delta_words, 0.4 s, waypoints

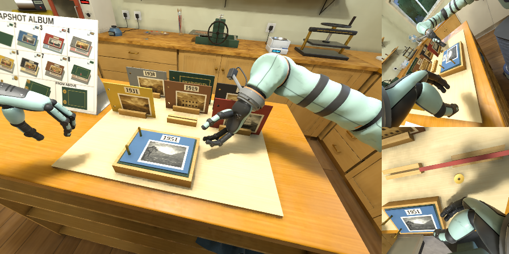R 54 250 264, -89 19 -42, 25 96 -9, 28, tips 13 19 104, 20 60 105, 5 60 105. L -281 234 229, 0 100 0, -91 0 -41, 36, tips 13 -15 104, 20 -63 105, 6 -64 105. Base. Head -10 23. Camera 337, 4 66 75, 100 -6 0

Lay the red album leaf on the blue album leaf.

R right 52 up 60 away 28 tipaway 27 ccw 3 tipright 2 close 1t500499500i500500500m500499500 L left 1 down 1 tipaway 0 close 1t500500500i500500500m500501500 B500500500 E500500
